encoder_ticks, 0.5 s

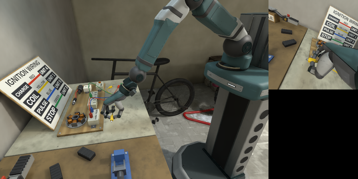R joints 3 47 102 -10 27, 684 -5 882, 13 27 -95, 91 -41 1, 1, tips 17 36 106, 20 59 108, 7 45 63. Torso joints 672. Base. Camera 727 556 1327, -24 -85 -47, -96 29 -5
2084,2582,3211,1933,2354,1,17,36,106,20,59,108,7,45,63,672,0,0,2048

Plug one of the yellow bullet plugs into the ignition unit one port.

2090,2520,3164,2070,2100,0,21,53,96,22,42,97,7,45,63,672,0,0,2048
